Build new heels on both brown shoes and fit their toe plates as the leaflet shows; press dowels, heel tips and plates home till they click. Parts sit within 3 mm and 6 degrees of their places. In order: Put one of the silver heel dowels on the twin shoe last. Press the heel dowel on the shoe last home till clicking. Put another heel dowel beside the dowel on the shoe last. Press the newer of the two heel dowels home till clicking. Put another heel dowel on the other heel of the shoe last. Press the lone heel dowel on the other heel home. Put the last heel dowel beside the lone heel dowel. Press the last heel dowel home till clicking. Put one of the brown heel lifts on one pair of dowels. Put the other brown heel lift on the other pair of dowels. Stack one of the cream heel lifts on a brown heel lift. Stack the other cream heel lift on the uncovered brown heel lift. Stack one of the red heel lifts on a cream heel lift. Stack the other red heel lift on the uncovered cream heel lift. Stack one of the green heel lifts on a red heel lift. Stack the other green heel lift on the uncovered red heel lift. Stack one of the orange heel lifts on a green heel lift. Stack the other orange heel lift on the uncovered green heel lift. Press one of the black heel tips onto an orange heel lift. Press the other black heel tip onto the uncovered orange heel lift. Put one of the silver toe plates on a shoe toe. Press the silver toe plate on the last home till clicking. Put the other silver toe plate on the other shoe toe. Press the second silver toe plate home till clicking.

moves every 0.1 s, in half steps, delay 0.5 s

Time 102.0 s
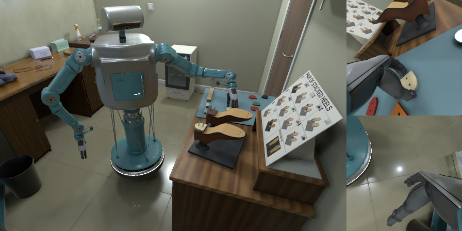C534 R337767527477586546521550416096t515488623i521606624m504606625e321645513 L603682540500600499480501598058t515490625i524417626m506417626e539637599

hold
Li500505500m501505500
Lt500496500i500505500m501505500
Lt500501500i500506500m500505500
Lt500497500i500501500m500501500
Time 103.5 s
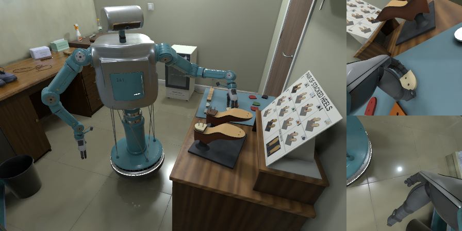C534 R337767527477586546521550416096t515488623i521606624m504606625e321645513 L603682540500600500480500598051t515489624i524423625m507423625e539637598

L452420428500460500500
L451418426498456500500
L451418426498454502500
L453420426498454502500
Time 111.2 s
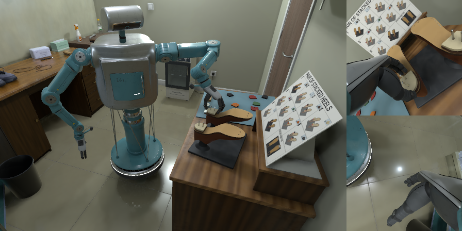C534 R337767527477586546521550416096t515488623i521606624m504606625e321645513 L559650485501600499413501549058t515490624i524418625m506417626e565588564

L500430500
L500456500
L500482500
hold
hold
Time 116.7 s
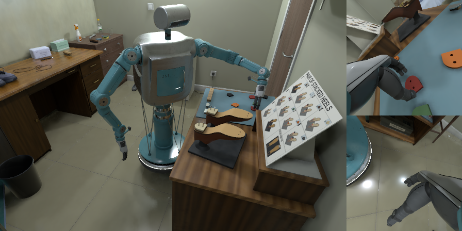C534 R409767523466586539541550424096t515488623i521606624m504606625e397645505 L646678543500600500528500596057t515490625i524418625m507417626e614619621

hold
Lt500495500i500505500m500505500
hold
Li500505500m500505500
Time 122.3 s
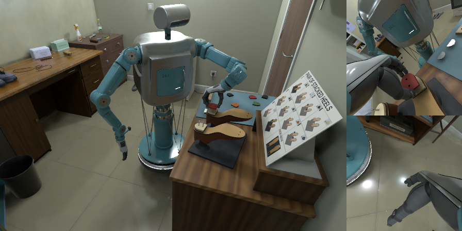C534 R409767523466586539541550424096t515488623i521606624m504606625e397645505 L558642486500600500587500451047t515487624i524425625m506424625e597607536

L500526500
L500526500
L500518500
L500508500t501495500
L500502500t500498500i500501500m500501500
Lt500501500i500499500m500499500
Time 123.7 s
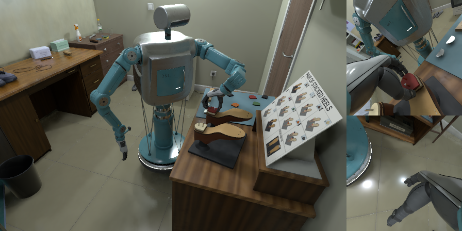C534 R409767523466586539541550424096t515488623i521606624m504606625e397645505 L558648486500600500587500451051t515488624i524423625m506423626e596610537

hold
L500464500
L505430505e511460498
L526430527500498500500e536450523
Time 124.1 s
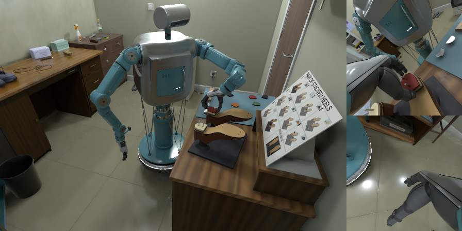C534 R409767523466586539541550424096t515488623i521606624m504606625e397645505 L558648486500600500587500451056t515489624i524418625m506418626e596609537

L555456555500494500500e561468554
L579480580500492500500e574492583
L591498592500490500500e575506601
L594514597502488502500e567512612
L594526597502486502500e556514616
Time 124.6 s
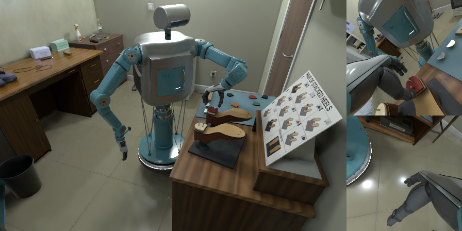C534 R409767523466586539541550424096t515488623i521606624m504606625e397645505 L559639487500600500587500451056t515489624i524418625m506418626e597606536

L594536595502486500500e545510618
L593538594502484500500e534506616
L593540594502484500500e523498616
L593540594500484500500
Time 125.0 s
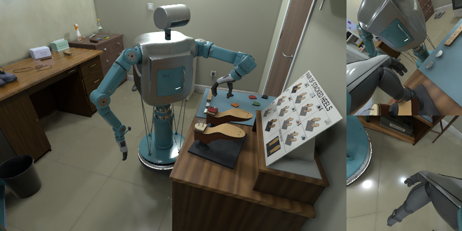C534 R409767523466586539541550424096t515488623i521606624m504606625e397645505 L575636503500600499590499456056t515489624i524418625m506418626e612602552

L593540594500484498500
L591540592502482498500
L591540592502482500500
L593540592500484500500
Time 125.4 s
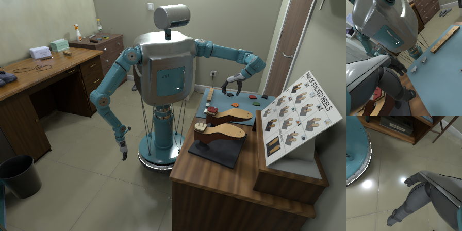C534 R409766523466586539541550424096t515488623i521606624m504606625e397645505 L595643523499600500594501467056t515489624i524418625m506418626e622604577

L593538594500484498500
L593538594502486498500
L591540594502486498500
L591540592500486498500
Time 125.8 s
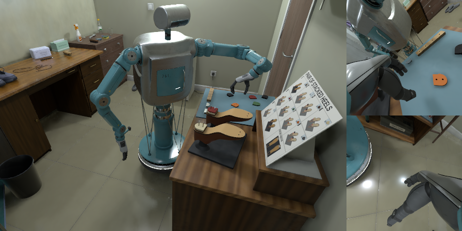C534 R409767523466586539541550424096t515488623i521606624m504606625e397645505 L614651542499600500598501479056t515489624i524418625m506418626e623603599

L593540592500488498500
L589538590500490500500
L569530570
L546522547502496498500
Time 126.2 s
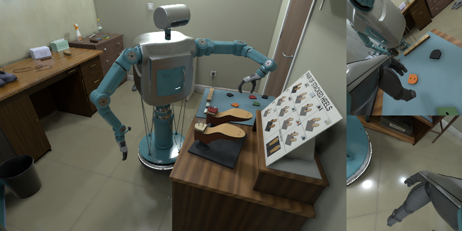C534 R409766523466586539541550424096t515488623i521606624m504606625e397645505 L633659561499600500599501489056t515489624i524418625m506418626e622599612

L523510520
L507504505
hold
hold
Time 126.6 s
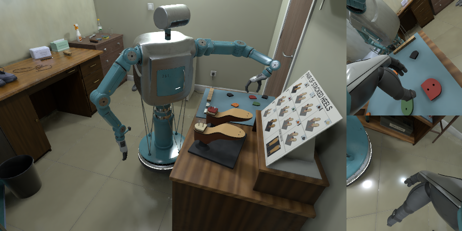C534 R409766523466586539541550424096t515488623i521606624m504606625e397645505 L652667580498600499600502498056t515489624i524418625m506418626e621601613

hold
hold
hold
L500500498
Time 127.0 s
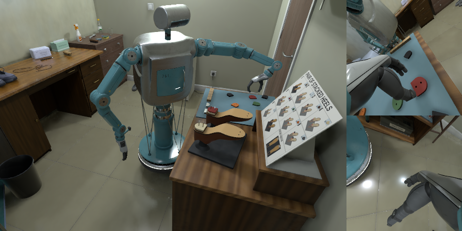C534 R409766523466586539541550424096t515488623i521606624m504606625e397645505 L656669585499600500600501499056t515489624i524418625m506418626e622603610

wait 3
L500520502
L500540502500498500500
L502550502500496500500
L500546500
L500536500e499510486
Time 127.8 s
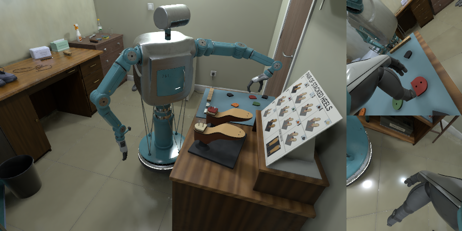C534 R409767523466586539541550424096t515488623i521606624m504606625e397645505 L656669584499600500600501499056t515489624i524418625m506418626e622603610

L500526500
L502518500
L500514500
hold
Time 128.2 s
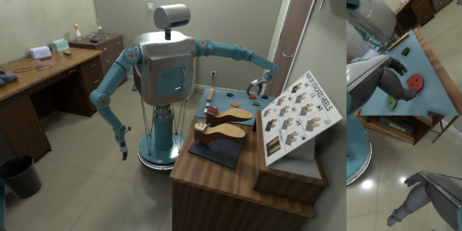C534 R409767523466586539541550424096t515488623i521606624m504606625e397645505 L656677585499600500600501501056t515489624i524418625m506418626e622606608

hold
Lt500496500i500503500m500503500
Lt500494500i500505500m500505500
hold
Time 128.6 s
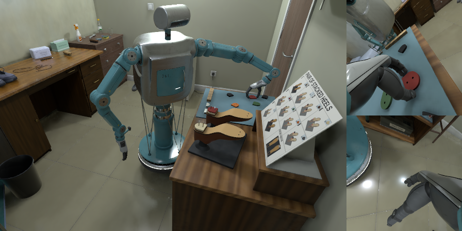C534 R409767523466586539541550424096t515488623i521606624m504606625e397645505 L656682585499600500600501501056t515489624i524418625m506418625e622608605

Li500505500m500505500
Lt500495500i500505500m500505500
Lt501500500i499500500m500505500
Lt500499500i500501500m500501500
L500504500t500494499i500502499m500501499
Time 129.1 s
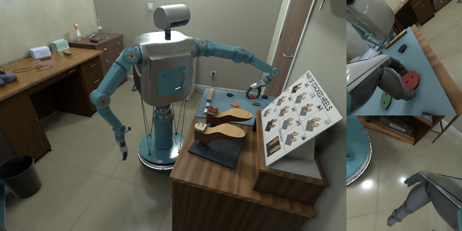C534 R409767523466586539541550424096t515488623i521606624m504606625e397645505 L656682585499600500600501501051t515487624i524422625m506421625e622609604

hold
Li500503500m500502500
L500500500m500502500
L498480500
L495458495
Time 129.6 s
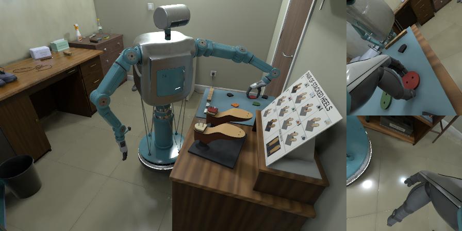C534 R409767523466586539541550424096t515488623i521606624m504606625e397645505 L656682585499600500600501501049t515487625i524423625m506424625e622609605

L479450472498496500500
L458458443500492500500
L439460420500488500500
L429454408500486502500
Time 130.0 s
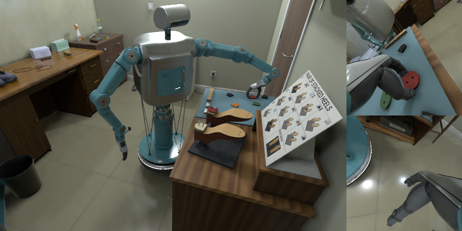C534 R409767523466586539541550424096t515488623i521606624m504606625e397645505 L656682585500600500600500501048t515487624i524424625m506424625e622609605

L424452405498484502500
L424452403498482502500
L426452403500480502500
L427452401500478502500
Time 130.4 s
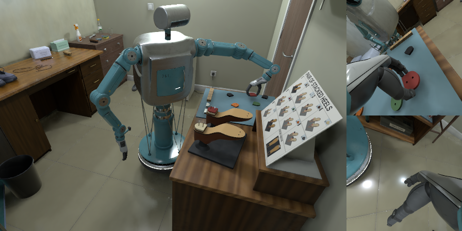C534 R409766523466586539541550424096t515488623i521606624m504606625e397645505 L652674579500600500600500504048t515486624i524424626m506424625e622603611

L427452401498478502500
L424452403498478502500
L424452403500476502500e506504465
L426454403500476502500e509502453
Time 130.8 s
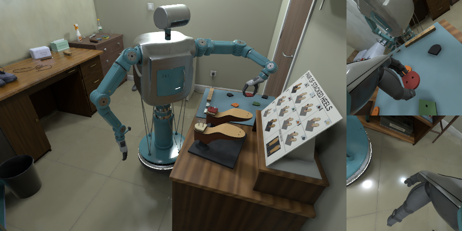C534 R409766523466586539541550424096t515488623i521606624m504606625e397645505 L637665560501600500599499514048t515486624i524424626m506424625e621600613

L426452403498476502500
L426454403498476502500
L426454403500474502500
L426456403500474500500
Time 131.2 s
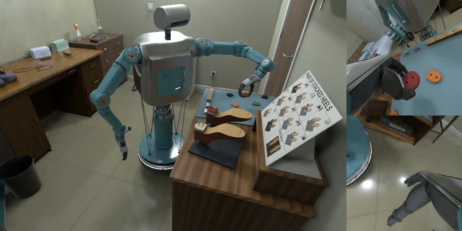C534 R409766523466586539541550424096t515488623i521606624m504606625e397645505 L621655540500600500596500530048t515486624i524424626m506424625e622601609

L425462401498474500500t501494500i499503499
L423468400498474500500e491494415
L421478400500476502500
L421484398500476502500
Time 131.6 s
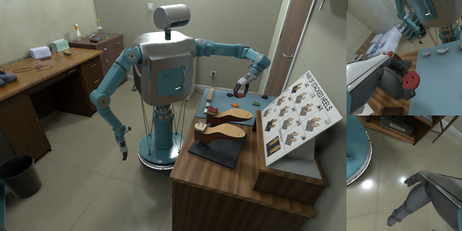C534 R409767523466586539541550424096t515488623i521606624m504606625e397645505 L606645520500600500589500546048t515486624i524424626m506424625e624602598

L421492396498476500500
L421498396498476500500
L421500396498478500500e451490402
L421502396498480500500e442486404
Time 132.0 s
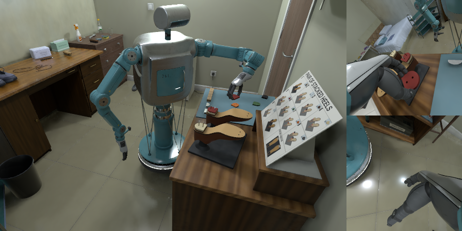C534 R409766523466586539541550424096t515488623i521606624m504606625e397645505 L590637499500600500579500561047t515486624i524424625m506424625e623602580

L421500396498482500500
L421502396498482500500
L423504396498484500500
L427504401498486500500
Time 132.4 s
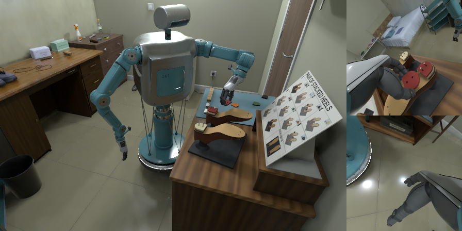C534 R409766523466586539541550424096t515488623i521606624m504606625e397645505 L573635478500600500568500574047t515486624i524424625m506424625e616601559

L441504422498488500500
L461504446
L485504473
L498502491500498500500
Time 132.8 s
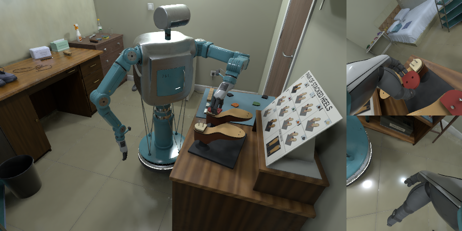C534 R409766523466586539541550424096t515488623i521606624m504606625e397645505 L556634457500600500557500582047t515486624i524424625m506424625e601599539

hold
hold
hold
hold
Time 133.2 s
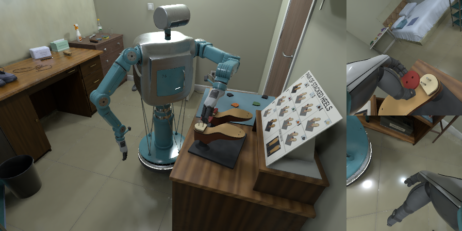C534 R409767523466586539541550424096t515488623i521606624m504606625e397645505 L544635440500600500551500586047t515486624i524424625m506424625e584597526

hold
L491508515
L484514532500502500500e528504515
L483516538
L484514534
L488518520t499494499i500503500m500503499
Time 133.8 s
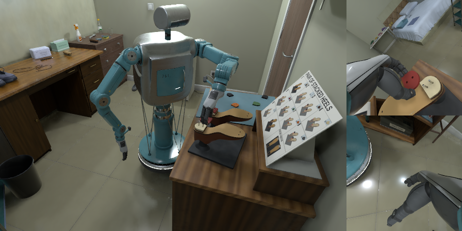C534 R409767523466586539541550424096t515488623i521606624m504606625e397645505 L543635439500600500550500587047t515486624i524424625m506424625e583597525

L495518507
L500518502
L500516500
L502512500
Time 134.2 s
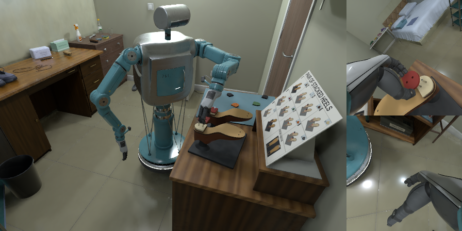C534 R409766523466586539541550424096t515488623i521606624m504606625e397645505 L541637444500600499551500586047t515486624i524424625m506424625e587598528

hold
hold
hold
L500510500
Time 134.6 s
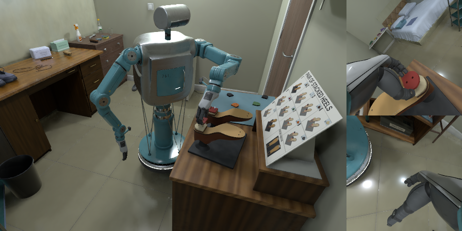C534 R409767523466586539541550424096t515488623i521606624m504606625e397645505 L539641447500600500551500586047t514486624i524424625m506424625e589600529

L500520500
L500526500
L500524500
L500518500t501494500i500503500
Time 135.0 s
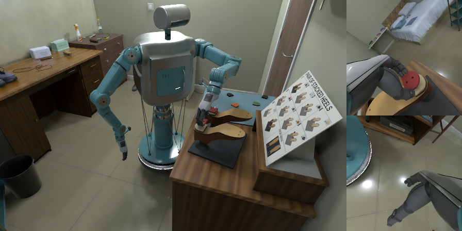C534 R409767523466586539541550424096t515488623i521606624m504606625e397645505 L539642447500600500551500586047t514486624i524424625m506424625e589601529

L500510500t501496500i500502500m500502500
Lt500499500i500501500m500501500
Lt500501500i500499500m500499500
Lm500499500
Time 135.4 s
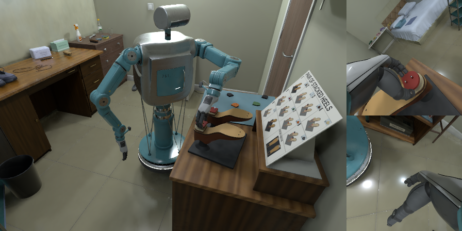C534 R409767523466586539541550424096t515488623i521606624m504606625e397645505 L539646447500600500551500586047t514486624i524424625m506424625e589603529

Lt500502500i500498500m500498500
Lt500503500i500497500m500497500
hold
Lt501500500i500497500m500497500
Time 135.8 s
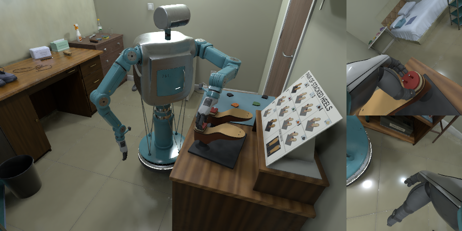C534 R409766523466586539541550424096t515488623i521606624m504606625e397645505 L539648447500600500551500586048t515487624i524423626m506424625e588604529

Lt500499500
hold
Lt500499500m500499500
hold
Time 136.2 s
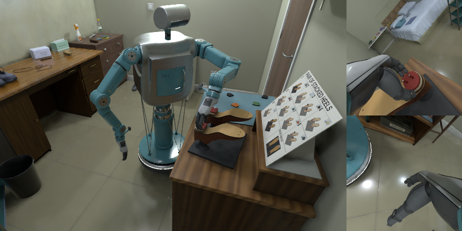C534 R409767523466586539541550424096t515488623i521606624m504606625e397645505 L539648447500600500551500586053t514489624i524421626m506421625e588604529

hold
L500462500
L503430505
L526432527500488500500e537458521
L553458554500474500500
L577478577500460500500
L587488591500450500500
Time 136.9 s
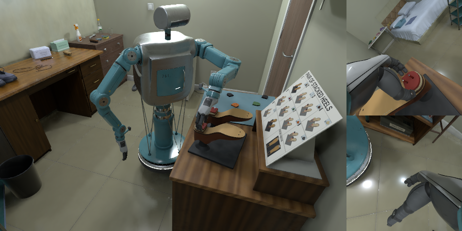C534 R409767523466586539541550424096t515488623i521606624m504606625e397645505 L540648447500600500551500586055t515488624i524419625m507418625e588604529

L592496596502440500500
L592500596502434500500t500499500
L591502592502430500500
L589502592502426500500e541490575
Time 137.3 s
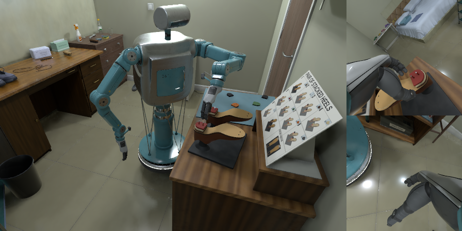C534 R409767523466586539541550424096t515488623i521606624m504606625e397645505 L547636454500600499540501592055t515488624i524419625m507418625e596597534

L585502589502424500500e532488567
L584504585502426500500t500499500
L581510582502426498500m500501500
L579516580502424498500
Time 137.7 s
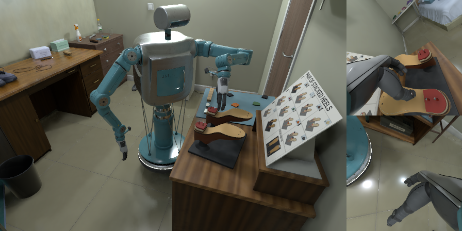C534 R409767523466586539541550424096t515488623i521606624m504606625e397645505 L566635474500600499497501600055t515488624i524419625m507418625e612596551

L577522577502424500500
L575528577504426501500i500501500e511506541
L575534577504426501500e507508538
L574538575502424498500e507512538
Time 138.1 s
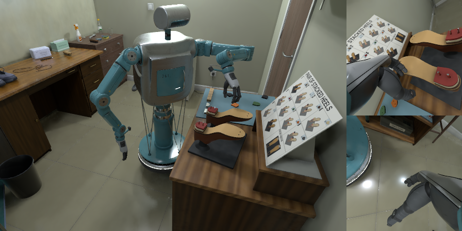C534 R409766523466586539541550424096t515488623i521606624m504606625e397645505 L583635492500600499447501585054t515488624i524419625m507418625e619595566

L574542575502424498500
L575542577502424500500
L577544579502426500500
L577544579502426500500
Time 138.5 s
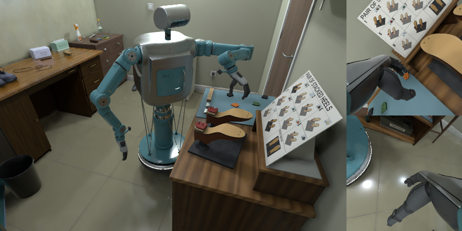C534 R409767523466586539541550424096t515488623i521606624m504606625e397645505 L599640508500600499411500546053t515487624i524419625m507419625e622596576

L581546582502426500500
L584546585502428500500
L586546587500430498500
L585546589500434498500
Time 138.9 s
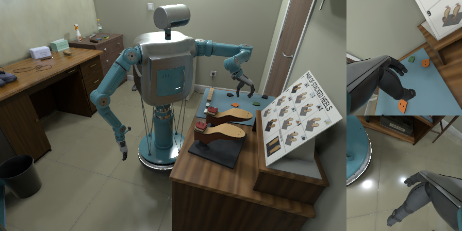C534 R409767523466586539541550424096t515488623i521606624m504606625e397645505 L615648523500600500400500494053t515487624i524420626m507419625e624599585

L585548589500442498500
L582546586500450500500
L565536567500464500500
L545524545500478498500
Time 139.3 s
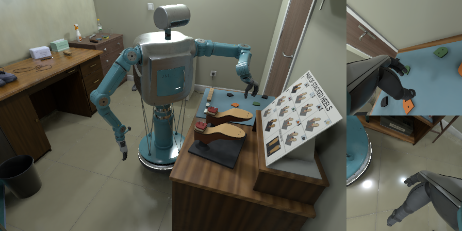C534 R409767523466586539541550424096t515488623i521606624m504606625e397645505 L632657541499600500417500444053t515487624i524420626m507419625e624602596

L522512522500490498500
hold
hold
hold
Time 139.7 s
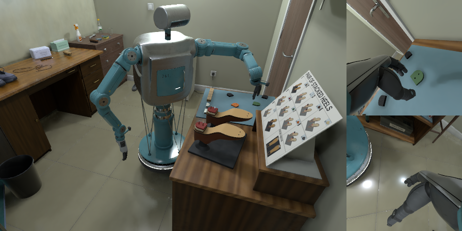C534 R409766523466586539541550424096t515488623i521606624m504606625e397645505 L649667558500600500446500416053t515487624i524420626m507419625e623602605

hold
L502520500e501500492
L504540501e503504486
L504548499
L502546498500500500500
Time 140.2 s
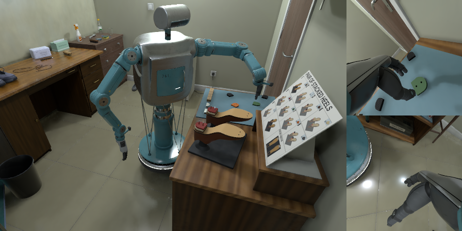C534 R409767523466586539541550424096t515488623i521606624m504606625e397645505 L654669563500600500452500413053t515487624i524420626m507419625e622602607

L500536500
L500526500
L500518500
L500512500
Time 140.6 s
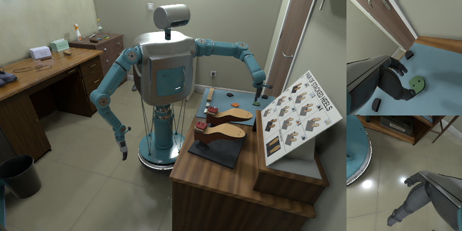C534 R409767523466586539541550424096t515488623i521606624m504606625e397645505 L654675563500600500451500413053t515487624i524420626m507419625e623602606

L500506500
hold
L500502500
hold
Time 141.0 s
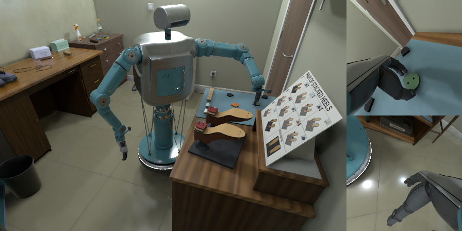C534 R409766523466586539541550424096t515488623i521606624m504606625e397645505 L654681563500600501451501413053t515487624i524420626m507419625e623604603

hold
Lt500495500i500505500m500505500
hold
Li500505500
Lt500496500i500505500m500505500
Lt500501500i500505500m500505500
Lt500499500i500501500m500501500
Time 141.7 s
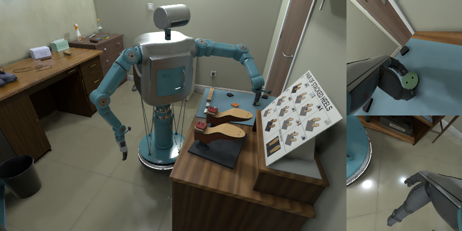C534 R409767523466586539541550424096t515488623i521606624m504606625e397645505 L654682563500600501451501413053t515487624i524420625m507419625e623605603

Lt501494499i499502499m500501499
Lt501492499
Li499503500
Li500503500m500502500
L500490500
L500468500t500494500m500503500
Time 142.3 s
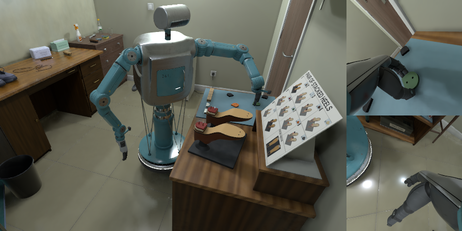C534 R409767523466586539541550424096t515488623i521606624m504606625e397645505 L654682563500600501451501413046t515485624i524425626m507425625e623605603

L486452485500506500500
L459456460500518500500
L435462433500532500500
L420462416502544500500
L413458411502554500500
